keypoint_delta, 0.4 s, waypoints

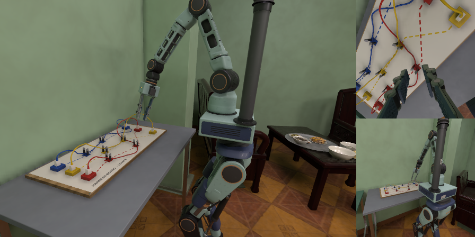R -190 286 968, -25 96 -16, 80 29 53, 32. Base. Camera 456, 1 29 96, 100 -4 0

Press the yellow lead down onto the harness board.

R400500433519508501538494458
